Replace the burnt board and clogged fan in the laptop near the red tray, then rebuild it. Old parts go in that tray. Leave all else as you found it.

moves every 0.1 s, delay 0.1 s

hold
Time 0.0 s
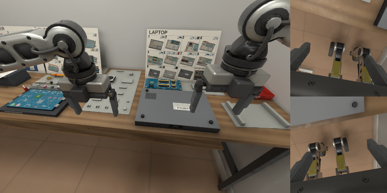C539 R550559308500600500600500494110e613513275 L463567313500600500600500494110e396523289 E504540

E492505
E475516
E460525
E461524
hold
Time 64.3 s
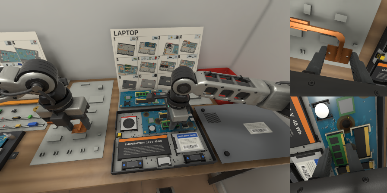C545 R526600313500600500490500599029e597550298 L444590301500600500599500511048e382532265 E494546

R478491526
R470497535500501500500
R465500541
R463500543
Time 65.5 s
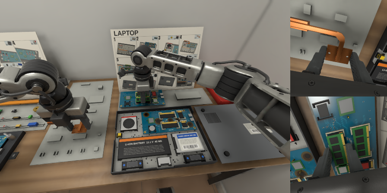C545 R498600345500600499491501600029e561547311 L444590301500600500599500511048e382532265 E494546

hold
hold
hold
R500503500
R500507500
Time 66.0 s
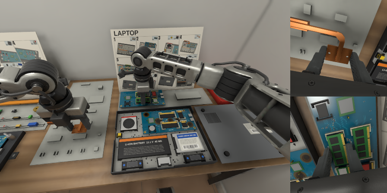C545 R498601345500600499491501600029e561547311 L444590301500600500599500511048e382532265 E494546

R500507500
R500504500
hold
hold
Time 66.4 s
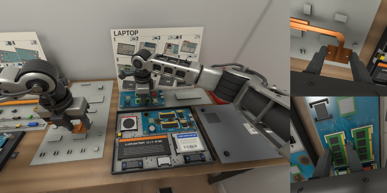C545 R498603345500600500491500600029e561548311 L444590301500600500599500511048e382532265 E494546

R500501500500500500510
R500500500500500500507
hold
hold
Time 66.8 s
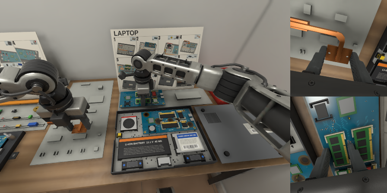C545 R498603345500600499491500600036e561548311 L444590301500600500599500511048e382532265 E494546

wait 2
R500491500
R501483498500500500489
R503482490
R506486479500499500500
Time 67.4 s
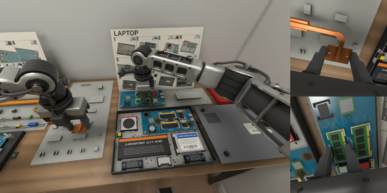C545 R498599345500600500491500600025e562547311 L444590301500600500599500511048e382532265 E494546

R509491466
R512497454
R514501448
R514501447e524505493
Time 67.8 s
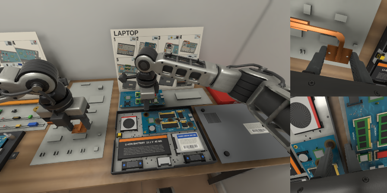C545 R502595328499600500490500600025e571548310 L444590301500600500599500511048e382532265 E494546

R512501452500499500500
R510502461
R506506476
R503509489
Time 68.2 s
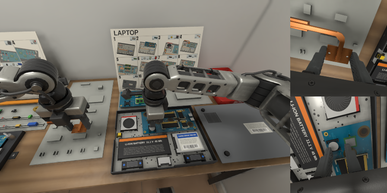C545 R508596310499600501489499599025e579549307 L444590301500600500599500511048e382532265 E494546

R501508496
R500504499
hold
hold
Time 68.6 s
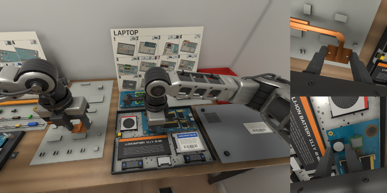C545 R508598308499600501489499599025e580551306 L444590301500600500599500511048e382532265 E494546

R500505500
R500510500499500499500
R500510500
R499506500500500500500
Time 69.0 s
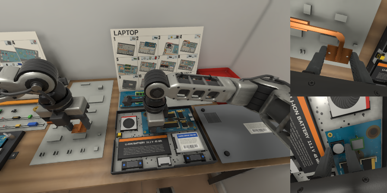C545 R508601308500600500490500599025e580552306 L444590301500600500599500511048e382532265 E494546

R500503500
R500501500
hold
R500500500500500500491
hold
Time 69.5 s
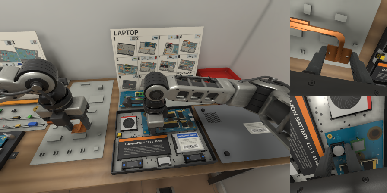C545 R508602308500600500490500599025e580553306 L444590301500600500599500511048e382532265 E494546

hold
hold
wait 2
R500492500
R498484502
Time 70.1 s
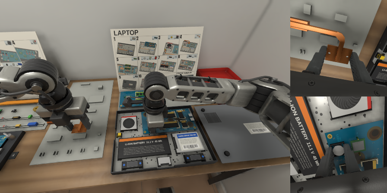C545 R508602308500600500489500599021e580553306 L444590301500600500599500511048e382532265 E494546

R492483509
R485488518
R475493529
R468498537
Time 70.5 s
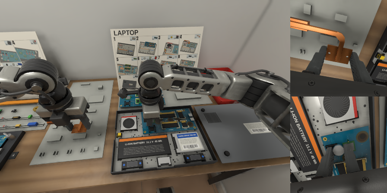C545 R503596314500600500489500599021e576550308 L444590301500600500599500511048e382532265 E494546

R464500542501501499500
R464500543
R465500541
R469501536
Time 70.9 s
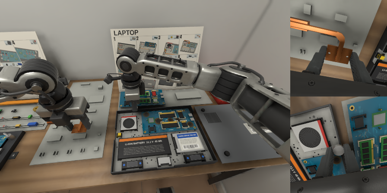C545 R488595331502600499490501600021e559547311 L444590301500600500599500511048e382532265 E494546

R478505526
R487509515
R495510507
R499508503
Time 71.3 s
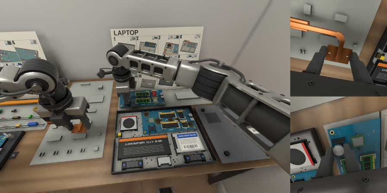C545 R479598341501600500490500600021e545545311 L444590301500600500599500511048e382532265 E494546

hold
R500502500
hold
hold
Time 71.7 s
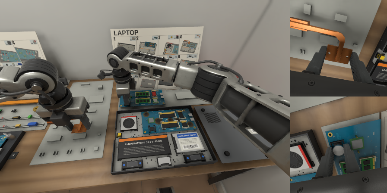C545 R479600341501600500490500600021e544546310 L444590301500600500599500511048e382532265 E494546

hold
R500503500499501500500
R500506500
R500506499
R500504499
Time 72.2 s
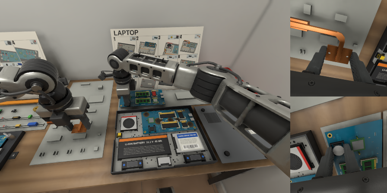C545 R479601341501600499491501600021e544547310 L444590301500600500599500511048e382532265 E494546

R500502500
hold
hold
R500501500500500500510
R500501500500500500506
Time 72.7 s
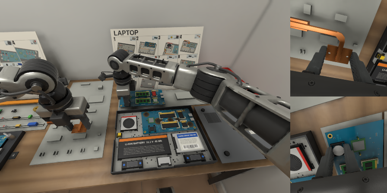C545 R479602341501600500491500600021e544547310 L444590301500600500599500511048e382532265 E494546

hold
hold
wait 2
R501492500
R503484499500500500540
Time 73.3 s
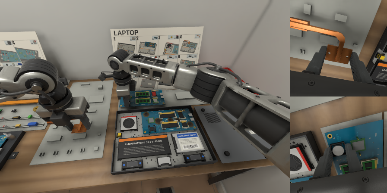C545 R479602341501600500491500600027e544547310 L444590301500600500599500511048e382532265 E494546

R512483495500500500540e515492504
R524489490500500500540e529496504
R537495485500500500530e543501502
R546499481
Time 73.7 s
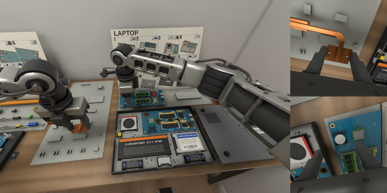C545 R485596339501600500491500600067e551545312 L444590301500600500599500511048e382532265 E494546

R551500479
R552500478499499500500
R553500478
R552500478
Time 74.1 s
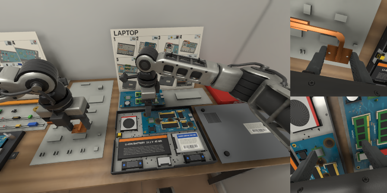C545 R506595330500600500490500600090e574547309 L444590301500600500599500511048e382532265 E494546

R550500479
R546501481
R534505486
R521509491500499500500
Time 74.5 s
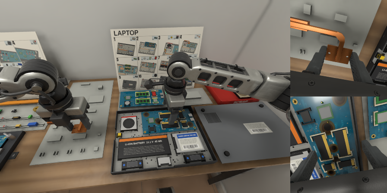C545 R527595322500600500490500600090e595547300 L444590301500600500599500511048e382532265 E494546

R510509496
R503508499
R500505500
hold
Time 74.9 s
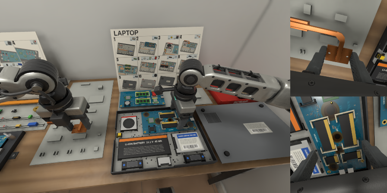C545 R533599319500600500489500599090e601548296 L444590301500600500599500511048e382532265 E494546

hold
R500505501
R501509501
R501509500
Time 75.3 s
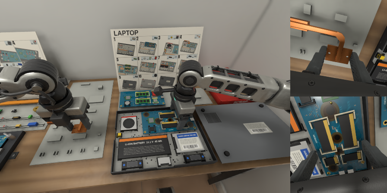C545 R533600320500600500489500599090e601548296 L444590301500600500599500511048e382532265 E494546

R500507500
R500504500
R500502500
hold
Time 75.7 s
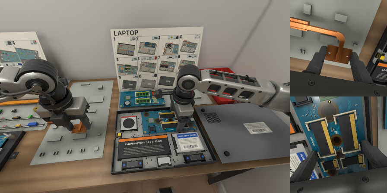C545 R533603320500600500489500599090e601550295 L444590301500600500599500511048e382532265 E494546

hold
R500500500500500500485
hold
hold
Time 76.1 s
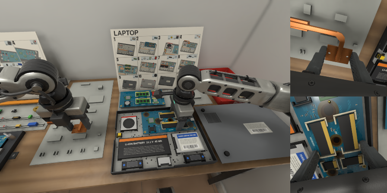C545 R533603320500600500489500599083e601550295 L444590301500600500599500511048e382532265 E494546

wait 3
R500491500
R501482500
R504476501500503500500e504485502
R510476501499506501500e508485498
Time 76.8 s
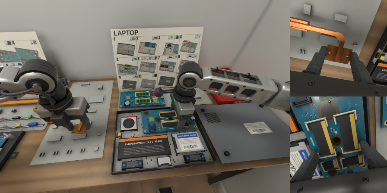C545 R533600320500600500489500599083e601548296 L444590301500600500599500511048e382532265 E494546

R520483502499511500500
R530493503500516500500
R534499504500519500500
R535500504500519500500
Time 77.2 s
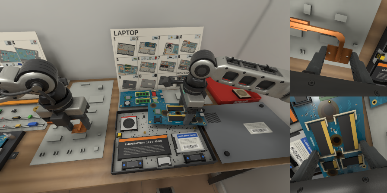C545 R541593321500600500505500600083e607543292 L444590301500600500599500511048e382532265 E494546

R535500505500519500500
R535500505500519500500
R535500504500519500500
R535499503500519499500
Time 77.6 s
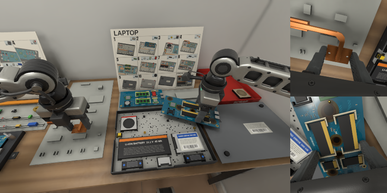C545 R556593323500600499534501594083e616541282 L444590301500600500599500511048e382532265 E494546

R535499504500519499500
R534500504500519500500
R535500504500519500500
R535499504500519500500
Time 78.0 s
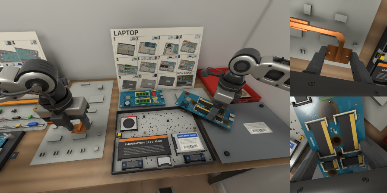C545 R571593324500600499559501581083e622538273 L444590301500600500599500511048e382532265 E494546

R534499505500519500500
R534500505500519500500
R534500507500518499500
R533499511501518499500
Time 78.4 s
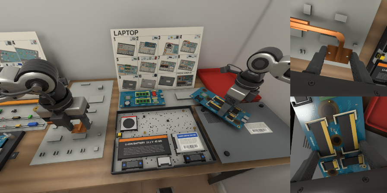C545 R587593327500600499580501560083e626535266 L444590301500600500599500511048e382532265 E494546

R530499519501519500500
R528499527500519500500
R521500538500516500500e488506527
R514500548500514499500e481507536
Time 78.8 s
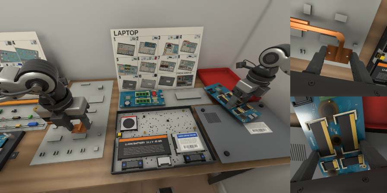C545 R600593335500600499593501536083e625536268 L444590301500600500599500511048e382532265 E494546

R508499554501512499500e473509546
R504499555501510499500e467506547
R502499548501508499500
R501499539501506499500
